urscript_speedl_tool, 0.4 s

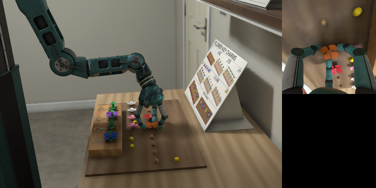R 16 560 1134, 0 100 0, -74 0 67, 52, tips 0 -34 153, 30 17 152, -29 17 152. Base. Camera 592, -2 36 93, 100 5 0

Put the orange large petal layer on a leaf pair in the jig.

speedl(in_tool([0.000, 0.000, -0.010, 0.00, 0.00, 0.00]), a=5)
rq_move(171)
set_thumb([0.000, 0.000, 0.000])
set_index([0.000, 0.000, 0.000])
set_middle([0.000, 0.000, 0.000])
set_base([0.000, 0.000, 0.000])
